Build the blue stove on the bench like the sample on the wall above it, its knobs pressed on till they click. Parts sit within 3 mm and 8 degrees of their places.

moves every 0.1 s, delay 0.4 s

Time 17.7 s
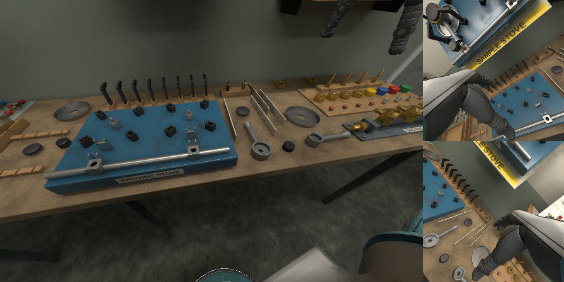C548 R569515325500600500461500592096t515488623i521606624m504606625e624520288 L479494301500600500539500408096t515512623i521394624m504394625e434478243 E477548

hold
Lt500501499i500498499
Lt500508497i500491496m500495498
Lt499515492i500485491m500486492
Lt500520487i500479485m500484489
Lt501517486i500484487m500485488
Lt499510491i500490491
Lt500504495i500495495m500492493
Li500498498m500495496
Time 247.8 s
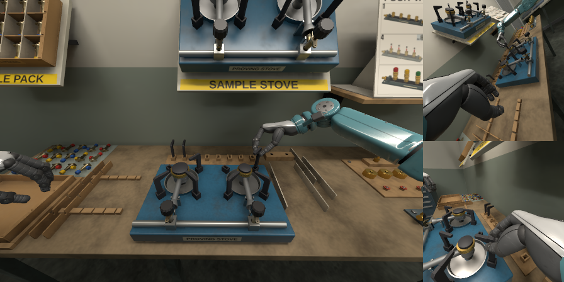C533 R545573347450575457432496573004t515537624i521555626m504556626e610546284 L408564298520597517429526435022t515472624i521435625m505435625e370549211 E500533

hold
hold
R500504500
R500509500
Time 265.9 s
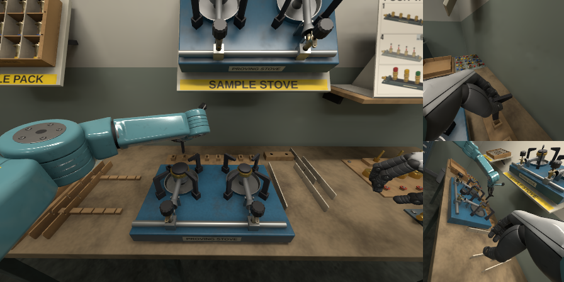C533 R601564299481597517428474564022t515528624i521565625m504566626e639544210 L472577375512576563598500482004t515465624i521446626m504445625e434537298 E500533

L494491491500527500500
L495493491500527499500e467499480
L495494490500526499500
L495493490500526500500
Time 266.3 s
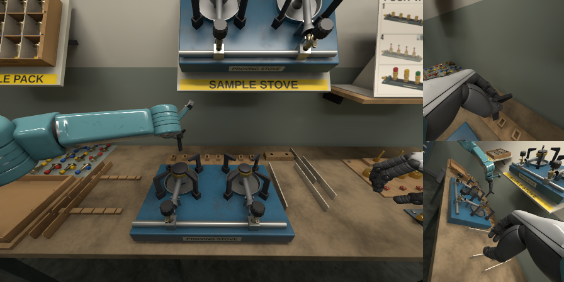C533 R601564299481597517428474564022t515528624i521565625m504566626e639544210 L470571370535577554584500445004t515465624i521446626m504445625e414533291 E500533

L496495490499527500500
L496495491499527500500
L496496491500526500500
L496497490501526500500
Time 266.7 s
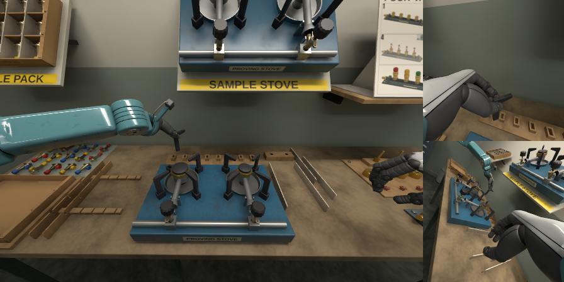C533 R601564299481597517428474564022t515528624i521565625m504566626e639544210 L469568365553577536556500417004t515465624i521446626m504445625e399533283 E500533

L496498490500526500500
L496499491500527500500
L497500491500527500500
L498501490500527500500
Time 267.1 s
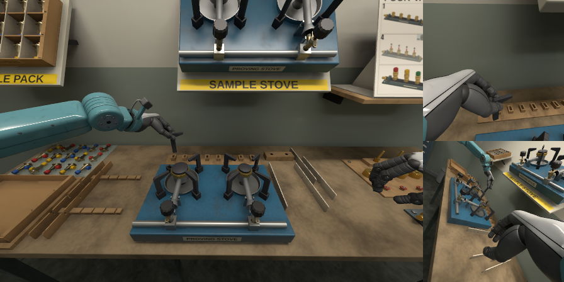C533 R601564299481597517428474564022t515528624i521565625m504566626e639544210 L468566360563577512520499402004t515465624i521446626m504445625e392534277 E500533

L499501489500527500500e513508513
L499502490500527500500e516505514
L499503490501526500500
L499507491501522500500
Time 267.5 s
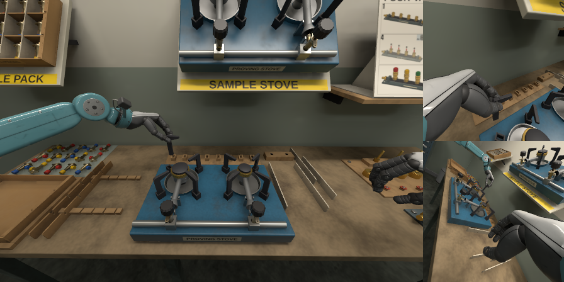C533 R601564299481597517428474564022t515528624i521565625m504566626e639544210 L466565356563577490485500401004t515465624i521446626m504445625e392539277 E500533

L499508493500517500500
L500508496500511500500
L500508498500507500500
L500506499
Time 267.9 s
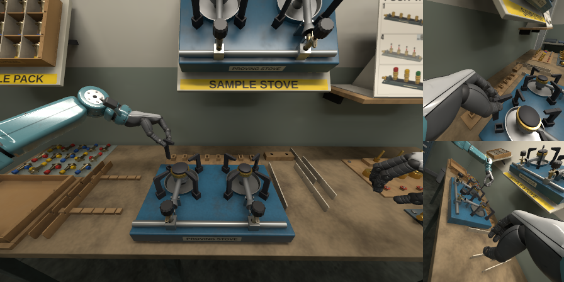C533 R601564299481597517428474564022t515528624i521565625m504566626e639544210 L465566351555577467448500414004t515465624i521446626m504445625e398543283 E500533

hold
L500501500500500501500
hold
hold
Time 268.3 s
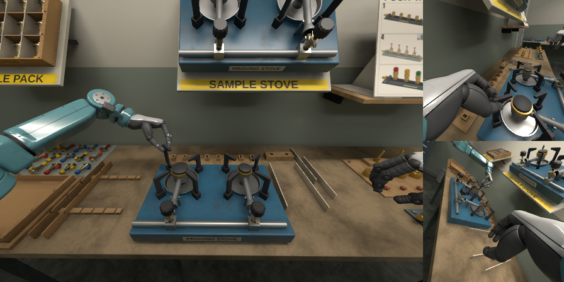C533 R601564299481597517428474564022t515528624i521565625m504566626e639544210 L464570348546577455430501429004t515465624i521446626m504445625e403545286 E500533

hold
L500500500
L501501500500499500500
L501502500
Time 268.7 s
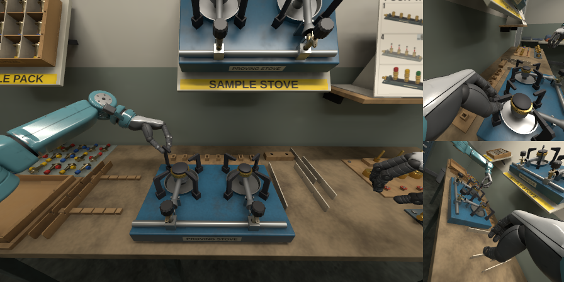C533 R601564299481597517428474564022t515528624i521565625m504566626e639544210 L464570347545577455429500430004t515465624i521446626m504445625e403545286 E500533

L500503499501499500500
L500503499
L500503500
L500505500
L500507500
L500505500
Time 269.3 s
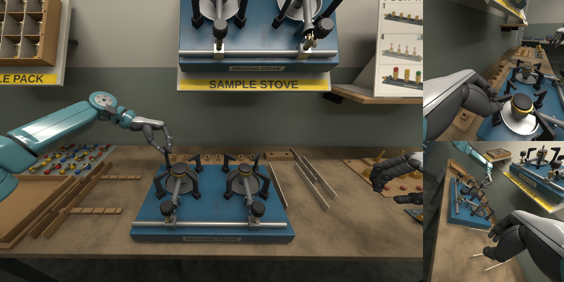C533 R601564299481597517428474564022t515528624i521565625m504566626e639544210 L465571347546577456430500429004t515465624i521446626m504445625e402546286 E500533

hold
L500500500
hold
hold
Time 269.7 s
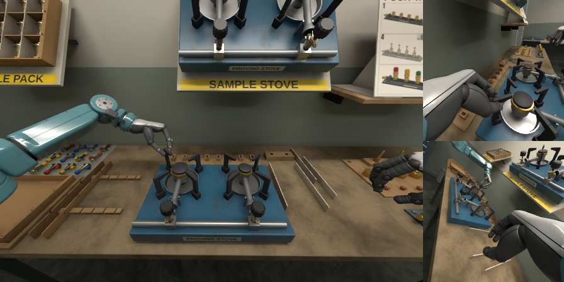C533 R601564299481597517428474564022t515528624i521565625m504566626e639544210 L465574347546577456430501429004t515465624i521446626m504445625e402547286 E500533

L500505500
L500510500
L500510500
L499507500
hold
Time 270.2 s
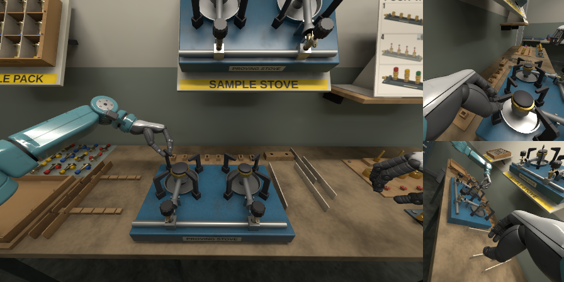C533 R601564299481597517428474564022t515528624i521565625m504566626e639544210 L465574347546577456430501429004t515465624i521446626m504445625e402547286 E500533

L500501500
hold
hold
L500499500t501493498i500504499m500502499
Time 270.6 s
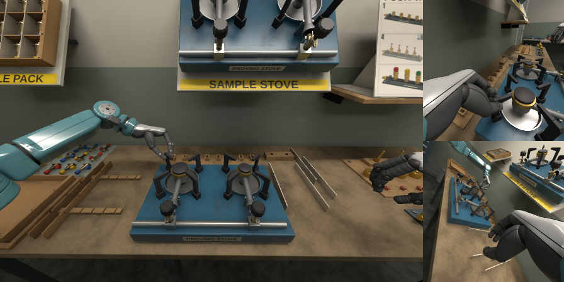C533 R601564299481597517428474564022t515528624i521565625m504566626e639544210 L465578347546577456430501429004t515465624i521446626m504445625e402549285 E500533

L500498500t500498500i500501500m500501500
L500494500t500501500i500499500m500499500
L500490500500500499500t500501500m500499500
L500486500t500502500i500498500m500498500
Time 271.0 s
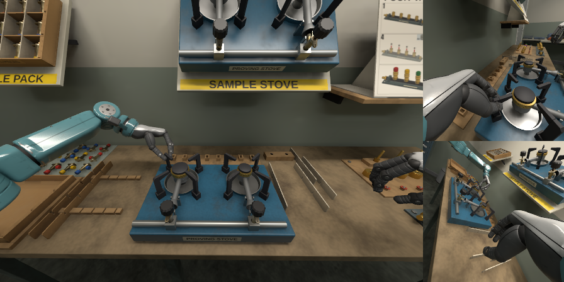C533 R601564299481597517428474564022t515528624i521565625m504566626e639544210 L465578347546577456430501429004t515465624i521446626m504445625e402549285 E500533

L500484500t500502500i500497500m500497500e500489500
L498484498501500501500t500505500i500493500m500493500
L494485495502500501500t500505500i500491500m500492500
L483486484506500503500t500503500
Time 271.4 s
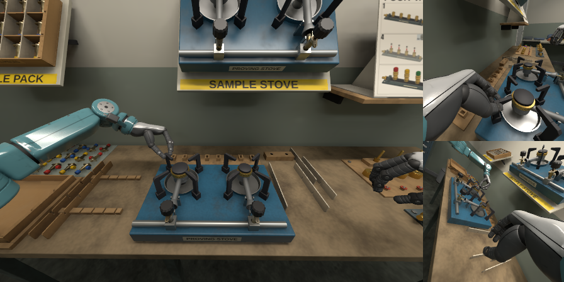C533 R601564299481597517428474564022t515528624i521565625m504566626e639544210 L465575347546577456430501429008t515467625i521445626m504444626e402549285 E500533

L470487473510499505500
L462490466512499506500
L460493464513500506500
L460494464513500506500
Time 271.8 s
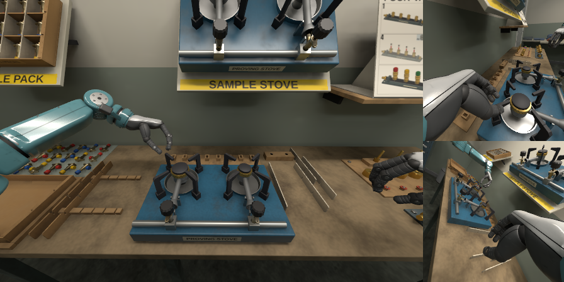C533 R601564299481597517428474564022t515528624i521565625m504566626e639544210 L464569346546578457430502429018t515471625i521438626m504438626e400545285 E500533

L460496463513500507500
L460497463513500507500
L460497463513500506500
L459498463513499506500
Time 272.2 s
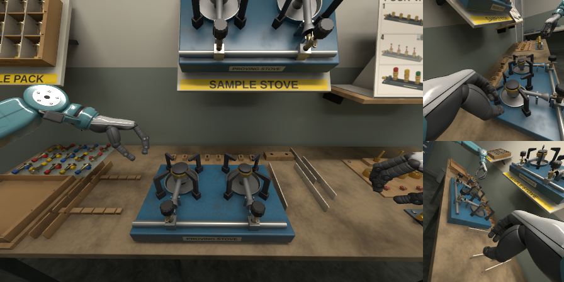C533 R601564299481597517428474564022t515528624i521565625m504566626e639544210 L446565332538589475431509429022t515472625i521435626m504435626e383543268 E500533

L459499463513499506500
L460500463513500506500
L462500465512500505500e500499442
L471500473509500504500e503502455
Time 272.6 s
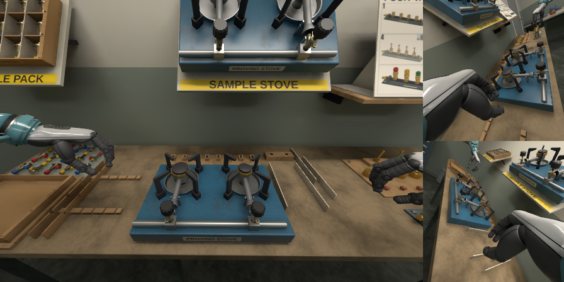C533 R601564299481597517428474564022t515528624i521565625m504566626e639544210 L428564316529596495430517431022t515472625i521435626m504435626e372543244 E500533

L480500483506500503500e503505471
L490501492503500502500e502502486
hold
hold
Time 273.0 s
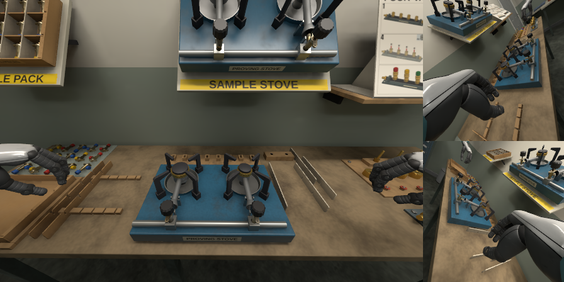C532 R601564299481597517428474564022t515528624i521565625m504566626e639544210 L411564301521597513429524434022t515472625i521435626m504435626e369542216 E500533

hold
hold
hold
hold
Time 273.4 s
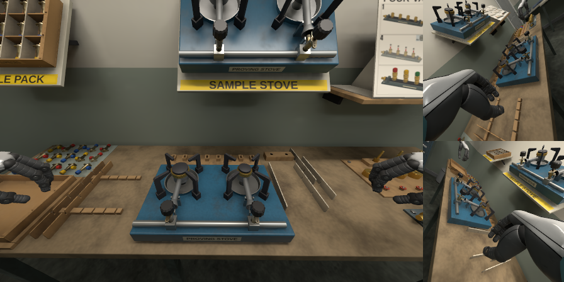C533 R601564299481597517428474564022t515528624i521565625m504566626e639544210 L408564298518597518428526435022t515472625i521435626m504435626e370543209 E500533

hold
hold
hold
hold
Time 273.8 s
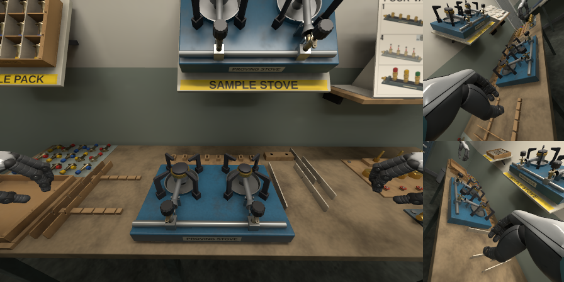C533 R601564299481597517428474564022t515528624i521565625m504566626e639544210 L408564298518597518428525435022t515472625i521435626m504435626e370543209 E500533

hold
hold
hold
hold
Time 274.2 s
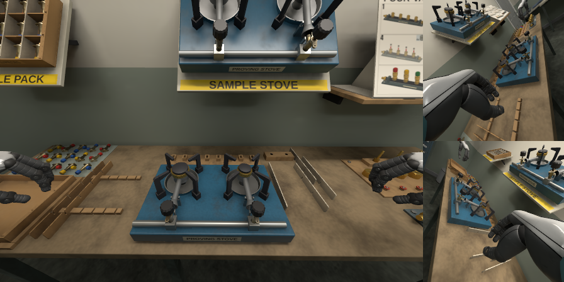C533 R601564299481597517428474564022t515528624i521565625m504566626e639544210 L408564298518597518428525435022t515472625i521435626m504435626e370543209 E500533

done
